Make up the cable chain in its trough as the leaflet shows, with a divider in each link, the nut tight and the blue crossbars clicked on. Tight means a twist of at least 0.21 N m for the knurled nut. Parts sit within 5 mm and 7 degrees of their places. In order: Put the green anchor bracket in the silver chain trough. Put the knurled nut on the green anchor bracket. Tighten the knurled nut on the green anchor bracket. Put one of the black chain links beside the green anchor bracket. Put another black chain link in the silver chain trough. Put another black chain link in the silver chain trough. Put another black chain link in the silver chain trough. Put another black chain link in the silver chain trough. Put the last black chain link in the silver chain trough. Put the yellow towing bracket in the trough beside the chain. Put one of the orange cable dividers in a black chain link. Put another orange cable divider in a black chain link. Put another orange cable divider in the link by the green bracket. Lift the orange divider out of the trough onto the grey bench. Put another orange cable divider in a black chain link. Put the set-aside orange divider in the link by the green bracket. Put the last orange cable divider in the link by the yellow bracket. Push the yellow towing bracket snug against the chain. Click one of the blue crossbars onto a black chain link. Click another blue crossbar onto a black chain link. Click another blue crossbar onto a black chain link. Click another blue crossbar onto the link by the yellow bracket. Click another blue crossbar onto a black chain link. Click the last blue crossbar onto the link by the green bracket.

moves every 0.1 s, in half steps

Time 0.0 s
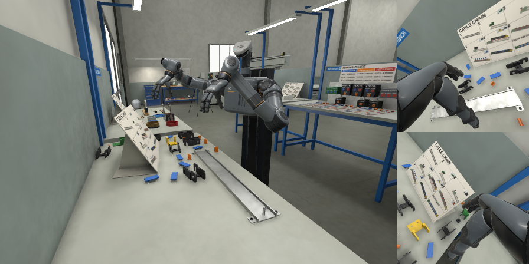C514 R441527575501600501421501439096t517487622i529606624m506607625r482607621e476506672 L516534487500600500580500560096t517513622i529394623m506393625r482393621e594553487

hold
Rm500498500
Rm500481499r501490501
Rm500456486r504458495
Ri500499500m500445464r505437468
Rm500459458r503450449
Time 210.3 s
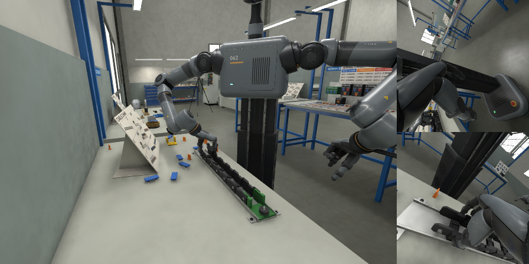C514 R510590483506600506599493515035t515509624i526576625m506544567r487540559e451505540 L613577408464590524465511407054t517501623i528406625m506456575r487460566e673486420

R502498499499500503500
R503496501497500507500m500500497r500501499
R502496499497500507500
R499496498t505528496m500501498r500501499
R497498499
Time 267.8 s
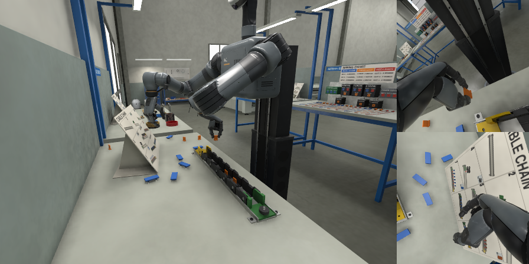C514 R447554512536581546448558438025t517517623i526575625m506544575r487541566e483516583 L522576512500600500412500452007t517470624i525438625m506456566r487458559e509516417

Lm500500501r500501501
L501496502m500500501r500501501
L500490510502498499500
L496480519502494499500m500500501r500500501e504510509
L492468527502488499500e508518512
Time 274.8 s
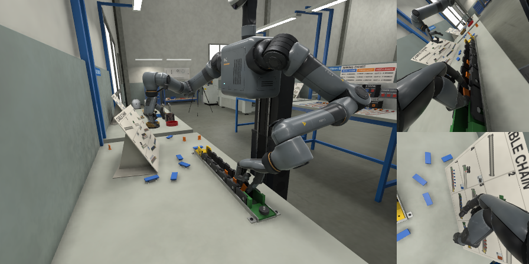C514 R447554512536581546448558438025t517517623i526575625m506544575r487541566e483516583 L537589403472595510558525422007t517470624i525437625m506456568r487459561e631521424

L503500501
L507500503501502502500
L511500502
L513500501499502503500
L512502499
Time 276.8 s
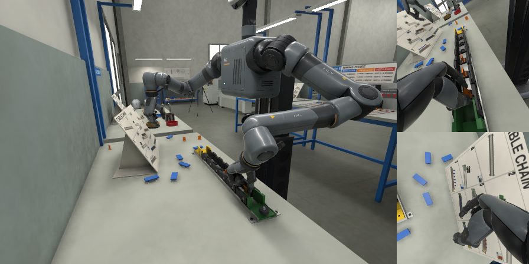C514 R447554512536581546448558438025t517517623i526575625m506544575r487541566e483516583 L537590402519598507557494418007t518469624i525436625m506456568r487459561e620520402

L500500500500500500500
hold
Lt500496499i499506499
L500492500
L500480500
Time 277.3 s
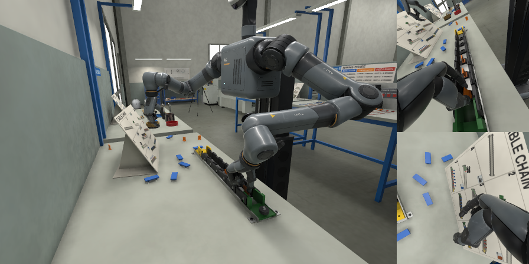C514 R447554512536581546448558438025t517517623i526575625m506544575r487541566e483516583 L537589402519598506557494418007t517470624i525437626m506456568r487459561e621520402

L500472500
L502472499
L500470500
L498472501
L500480500
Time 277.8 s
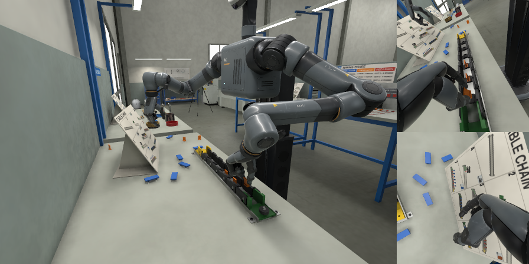C514 R447554512536581546448558438025t517517623i526575625m506544575r487541566e483516583 L537582402519598506557494418007t517470624i525437626m506456568r487459561e622517402

hold
hold
hold
L501504502500500507500
L503508501502498518500
L504508502503498522500
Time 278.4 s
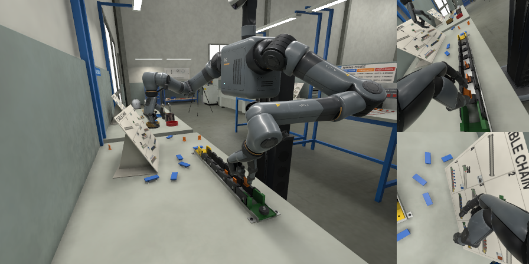C514 R447554512536581546448559438025t517517623i526575625m506544575r487541566e483516583 L537581402515599507558497418007t517470624i525437626m506456568r487459561e624517404

L507510503504498524500
L505512504504498524500
L504512502504498524500
L504512502504498524500
L506512501504498524500
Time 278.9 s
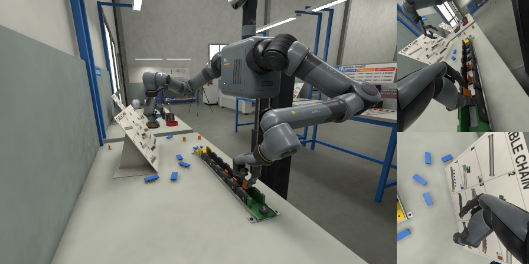C514 R447554512536581546448559438025t517517623i526575625m506544575r487541566e483516583 L538584403490599511558515420007t517470624i525437626m506456568r487459561e629519415

L506510501504498524500
L505512504504498524500
L505512504503498519500
L500500500499500498500
hold
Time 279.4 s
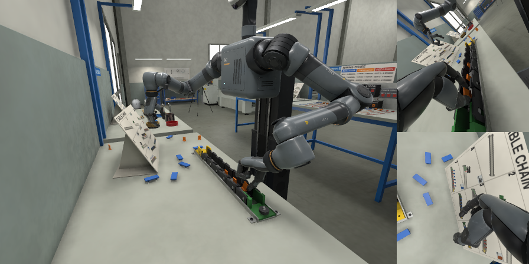C514 R447554512536581546448558438025t517517623i526575625m506544575r487541566e483516583 L538587403475596513556526421007t517470624i525437626m506456568r487459561e631520421

hold
L500500500
hold
hold
hold
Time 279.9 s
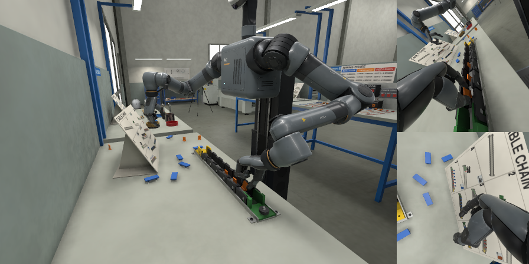C514 R447554512536581546448558438025t517517623i526575625m506544575r487541566e483516583 L538586403476596513556524421007t517470624i525437626m506456568r487459561e631520420

L500500500502500506500
L500502500503498512500
L503506501
L501508502502500503500
L500508500
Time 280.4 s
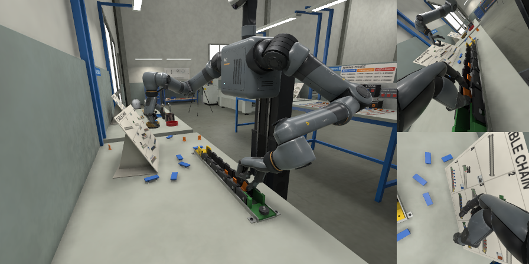C514 R447554512536581546448558438025t517517623i526575625m506544575r487541566e483516583 L538587403471595514555529422007t517470624i525437626m506456568r487459561e631521423

L500508500
L500506500
L500504500
L500504500
L500500500
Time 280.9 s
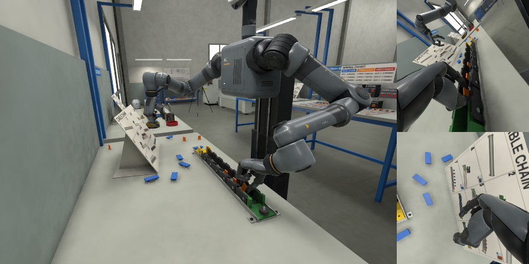C514 R447554512536581546448558438025t517517623i526575625m506544575r487541566e483516583 L538589403471594515555530422007t516470624i525437626m506456568r487459561e630522422

hold
hold
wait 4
L500502500498500501500
L500506500
L501506502
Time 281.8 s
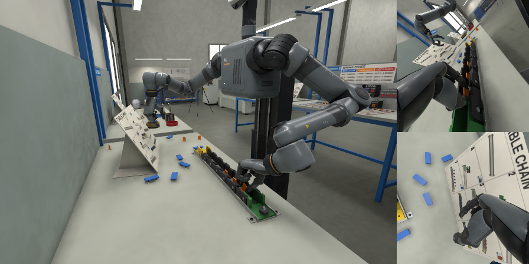C514 R447554512536581546448558438025t517517623i526575625m506544575r487541566e483516583 L538589403470594514555529422007t516470624i525437626m506456568r487459561e630522423

L500498500
hold
hold
hold
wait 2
L503500501
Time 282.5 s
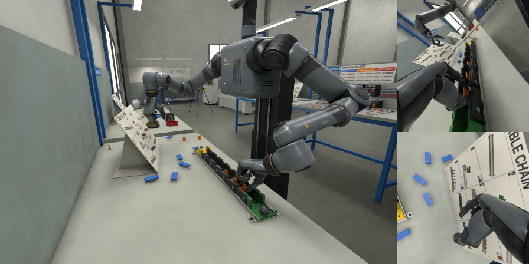C514 R447554512536581546448558438025t517517623i526575625m506544575r487541566e483516583 L538589403470594514555529422007t516470624i525437626m506456568r487459561e630522423

L506502501502496499500
L510504500502494499500
L512504499t503496499i499506498
L512502499502498499500
L509502496502500496500
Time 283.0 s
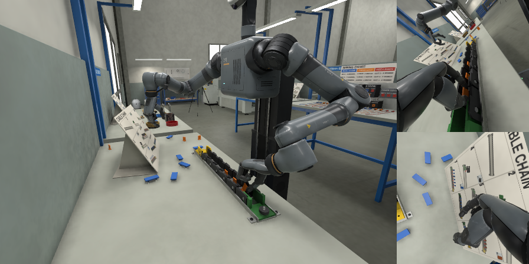C514 R446555512536581546448559438025t517517623i526575625m506544575r487541566e483516583 L539589403470594514557530423005t514468623i525437625m506456568r487459561e631521424

L508504494502502492500
L503504491508504480500
L498504489513506469500
L495506489514506464500
L493504490514506467500
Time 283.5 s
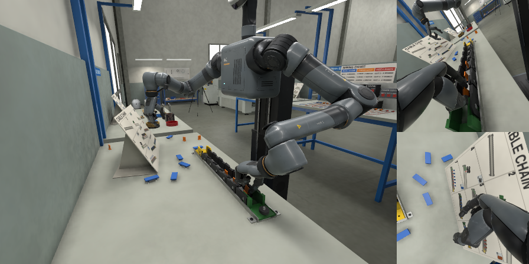C514 R447554512536581546448558438025t517517623i526575625m506544575r487541566e483516583 L539589401492597523559523423006t516469623i525436625m506456568r487459561e626521412

L492502488511506471500
L493502490506506474500
L493502497495504479500
L493502504483502485500t500498499
L494502509475500488500t499499500
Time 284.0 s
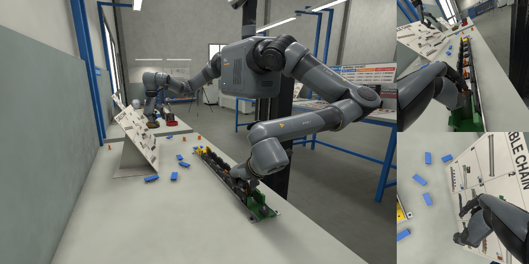C514 R447554512536581546448559438025t517517623i526575625m506544575r487541566e483516583 L538590400516597519560506420000t518466622i524442624m506456568r487459561e619521403

L496502512474500491500
L496502508485500496500
hold
Li500501500
Lt500499500
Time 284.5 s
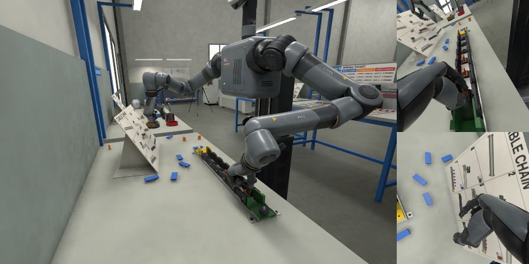C514 R447554512536581546448559438025t517517623i526575625m506544575r487541566e483516583 L537591401519598511560497420000t517465623i524443624m506456568r487459561e620520402

L500498500
L501492502t500503500i500498500m500501502r500500502
L501484502t500509501i501491501m500501505r500501504
L500478500496502508500t500512501i501487501m500500506r500501505
L501476502493506514500t500510501
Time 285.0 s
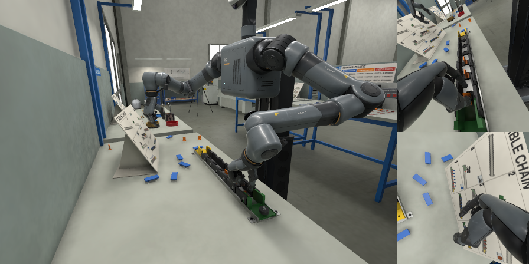C514 R447554512536581546448559438025t517517623i526575625m506544575r487541566e483516583 L537587401517598509560497420010t517472623i525435625m506457573r487460565e622518403

L502474503492506517500r500500502
L502472503492506517500i500498500
L501474504492506517500
L499478503493506514500
L500486500496504508500
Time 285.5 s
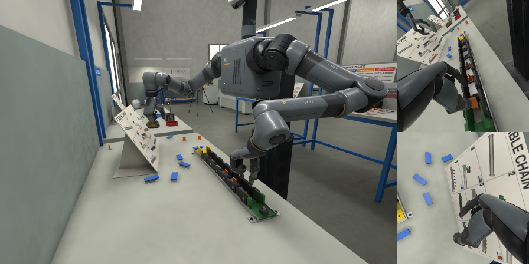C514 R447554512536581546448558438025t517517623i526575625m506544575r487541566e483516583 L537580402501600501555500416019t517478624i526429625m506456575r487460566e628515408

hold
hold
hold
L501512494507506503500t500505500i501495500
L500524490513512505500
L498530487516514506500
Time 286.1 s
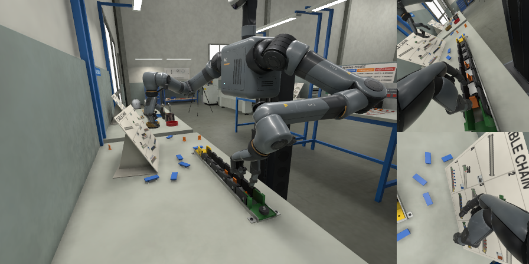C514 R447554512536581546448558438025t517517623i526575625m506544575r487541566e483516583 L537582401498600505551506414024t517481624i526426625m506456575r487460566e627516407

L498530487518514505500
L500528486518514505500
L499526488516514506500
L500516493
L501504497503502501500
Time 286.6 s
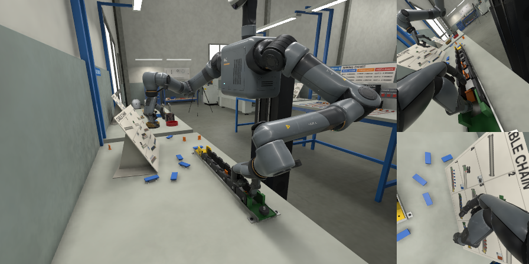C514 R447554512536581546448558438025t517517623i526575625m506544575r487541566e483516583 L537589398495598520540520411026t517483624i526425625m506456575r487460566e620521403

hold
hold
hold
L499506503496504501500
L501510504493508500500
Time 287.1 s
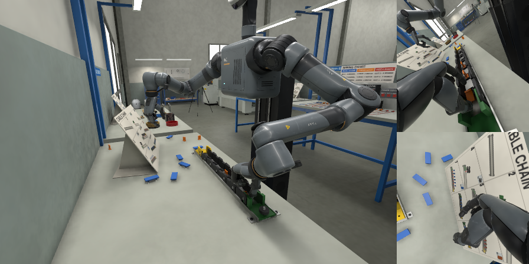C514 R447554512536581546448558438025t517517623i526575625m506544575r487541566e483516583 L537590398495598519538520410026t517483624i526425625m506456575r487460566e620521403

L499510503494508499500
L500510500
L500512500
L500510500
L500508500
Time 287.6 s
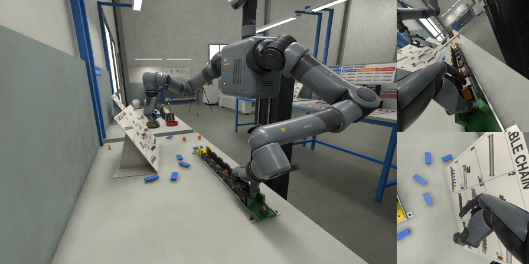C514 R447554512536581546448558438025t517517623i526575625m506544575r487541566e483516583 L537593398496598517535517408026t517483624i526424625m506456575r487460566e618522402

L500508500
L500506500
L500504500
L500500500
hold
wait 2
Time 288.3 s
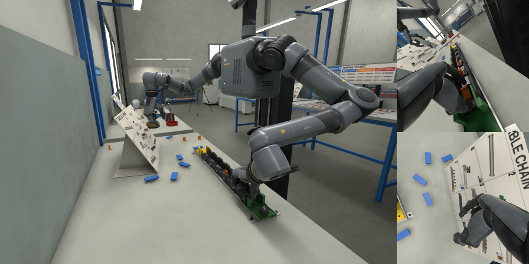C514 R447554512536581546448558438025t517517623i526575625m506544575r487541566e483516583 L537594398496598517535517408026t517483624i526424625m506456575r487460566e618522402

hold
Lt500500499
L501502502496500498500t500493500i500505500
L499504503489500495500t500494500
L499502503489500498500i500505500
L499500503494500499500t500496500i500505500
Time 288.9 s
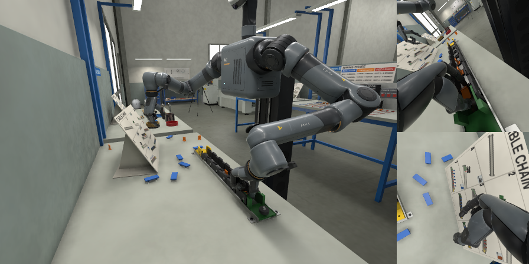C514 R447554512536581546448558438025t517517623i526575625m506544575r487541566e483516583 L537594399498599511536511407018t517477624i526429625m506456575r487460566e619521402

L500502500t500496500
Lt500496500i500505500
Lt500495500i500505500
Lt500496500i500506500
Lt500495500i500501500
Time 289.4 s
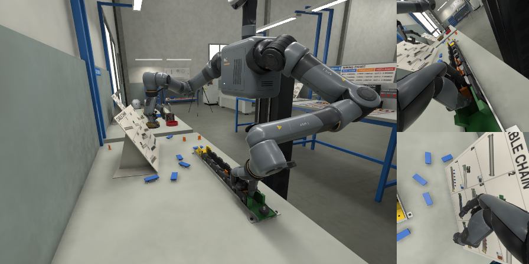C514 R447554512536581546448558438025t517517623i526575625m506544575r487541566e483516583 L537594399498599511536511407011t517471624i525432626m506456575r487460566e619521402

Lt500496500i500501499
Lt500495500
Lt500495500
Lt500495500i500501500
Lt500499500
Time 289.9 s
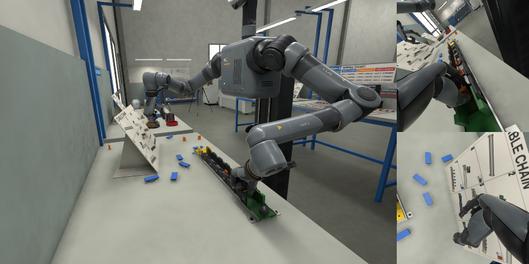C514 R447554512536581546448558438025t517517623i526575625m506544575r487541566e483516583 L537594399498599511536511407005t517465624i526430625m506456575r487460566e619521402

Lt500496498i499506499m500500499r500500499
Lt500494497i499508498m500500497r500500497
Lt500493498
Lt500495499i499508498m500500497r500500497
Lt501495499m500500497r500500497
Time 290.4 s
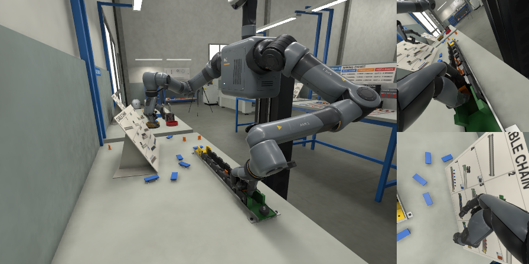C514 R447554512536581546448558438025t517517623i526575625m506544575r487541566e483516583 L537594399498599511536511407004t517464623i526431625m506456571r487460563e619521402

Lm500500497r500500497
Lm500500497r500500497
Lm500500497
Lm500500497r500499498
hold
Lr500499499
